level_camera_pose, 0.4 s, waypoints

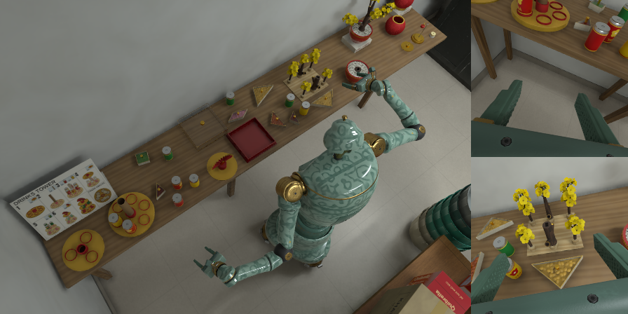R 716 1626 1248, -53 54 66, 78 0 63, 110. L -101 1789 295, -64 55 53, 64 0 77, 70. Base. Camera 1942, 3 91 42, 100 -4 0
R679906562447554566578500563110 L475947324436555553564500577070 B500500500

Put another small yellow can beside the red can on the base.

B521430548
